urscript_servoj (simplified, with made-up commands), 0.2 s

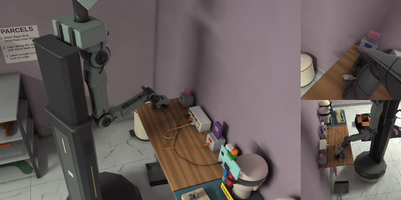R joints 9 -6 105 7 -59 17, 566 -17 7, 13 28 -95, 93 -37 2, 19, tips 22 30 129, 23 83 131, 8 53 89, -13 48 79. Torso joints 672. Base. Camera -644 -1002 1244, 60 53 -60, 67 -74 2
servoj([0.1561, -0.1007, 1.8394, 0.1223, -1.0249, 0.3033])
rq_move(214)
set_thumb([0.022, 0.030, 0.129])
set_index([0.023, 0.083, 0.131])
set_middle([0.008, 0.053, 0.089])
set_ring([-0.013, 0.048, 0.079])
set_torso([0.672])
set_base([0.000, 0.000, 0.0000])

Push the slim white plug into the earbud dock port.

servoj([0.1560, -0.1008, 1.8116, 0.1229, -0.9956, 0.3006])
rq_move(213)
set_thumb([0.022, 0.029, 0.129])
set_base([0.000, 0.000, 0.0002])
